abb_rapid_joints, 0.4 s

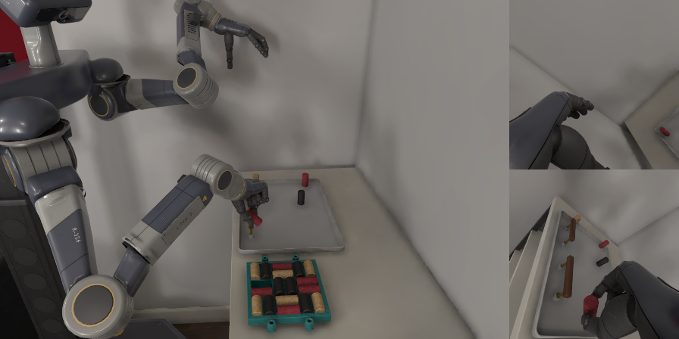R joints 50 56 -74 108 66 -66 -24, 481 -79 965, 24 7 -97, 38 91 16, 9, tips 15 29 124, 15 62 126, 7 45 65, -10 42 58, -22 41 52. L joints -22 105 43 98 -54 -115 -64, 490 304 1287, 31 8 -95, -95 12 -30, 96, tips 15 12 123, 21 -106 124, 4 -106 125, -13 -107 122, -28 -104 102. Torso joints 578. Base. Camera 464 -827 1471, 3 89 -45, 100 -5 -2
T_ROB_R: MoveAbsJ [50.1,56.0,-74.0,107.8,66.5,-65.8,-24.0], vmax, fine, tool0;
T_ROB_R: g_MoveTo 8.9;
T_ROB_R: Set_thumb [15.0,29.4,124.2];
T_ROB_R: Set_index [15.3,61.7,125.8];
T_ROB_R: Set_middle [6.8,45.0,64.7];
T_ROB_R: Set_ring [-10.4,41.6,58.0];
T_ROB_R: Set_little [-21.7,41.2,52.0];
T_ROB_L: MoveAbsJ [-22.1,104.7,43.0,98.3,-53.7,-115.2,-63.7], vmax, fine, tool0;
T_ROB_L: g_MoveTo 96.0;
T_ROB_L: Set_thumb [15.1,12.0,123.1];
T_ROB_L: Set_index [21.1,-105.7,124.2];
T_ROB_L: Set_middle [4.0,-106.2,125.3];
T_ROB_L: Set_ring [-12.5,-106.9,121.5];
T_ROB_L: Set_little [-28.1,-104.4,102.2];
Set_torso [577.7];
Set_base [0.0,0.0,0.0];

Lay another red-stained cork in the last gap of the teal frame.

T_ROB_R: MoveAbsJ [73.1,51.3,-82.0,115.0,68.2,-57.6,-60.7], vmax, fine, tool0;
T_ROB_R: g_MoveTo 0.0;
T_ROB_R: Set_thumb [15.0,37.6,122.3];
T_ROB_R: Set_index [16.3,53.8,123.6];
T_ROB_R: Set_middle [6.7,45.0,64.6];
T_ROB_R: Set_ring [-10.5,41.7,58.0];
T_ROB_R: Set_little [-21.4,41.3,51.7];
T_ROB_L: MoveAbsJ [-22.1,104.7,43.0,98.3,-53.7,-115.1,-63.7], vmax, fine, tool0;
Set_base [-0.2,0.1,0.0];
